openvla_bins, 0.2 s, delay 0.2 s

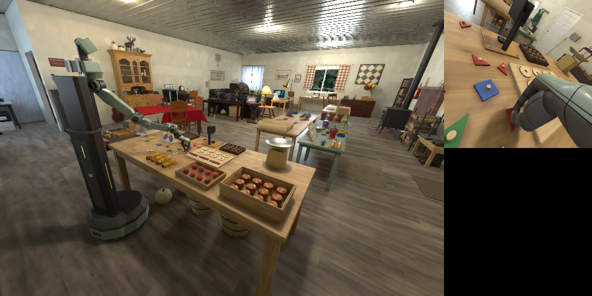R -389 8 1830, -3 92 38, 98 -4 17, 0, tips 20 43 149, 21 69 150, 8 53 81, -13 50 72. Base. Camera 756, 3 -92 -38

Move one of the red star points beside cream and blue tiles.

127 131 130 128 128 128 0 128 128 128 128 128 128 128 128 128 128 128 128 128 128 128
